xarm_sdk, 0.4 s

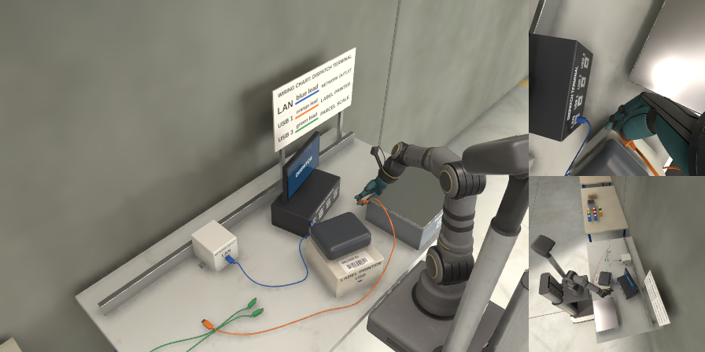R 423 -88 165, 42 79 -44, -5 -46 -88, 0, tips 13 46 99, 19 37 103, 3 49 107. Base. Camera -198 894 1219, 57 -52 -64, -70 -71 -4
arm.set_servo_cartesian([422.9, -87.9, 165.0, -116.5, -8.8, -23.5])
arm.set_gripper_position(0)
arm.move_thumb(12.5, 46.0, 99.4)
arm.move_index(19.4, 36.5, 102.6)
arm.move_middle(3.1, 49.3, 106.8)
base.move(0.0, 0.0, 0.0)

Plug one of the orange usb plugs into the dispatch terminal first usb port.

arm.set_servo_cartesian([363.7, -128.4, 194.8, -137.3, -24.0, -33.6])
arm.move_thumb(14.8, 52.8, 95.5)
arm.move_index(16.6, 32.3, 100.5)
arm.move_middle(3.9, 39.1, 101.8)
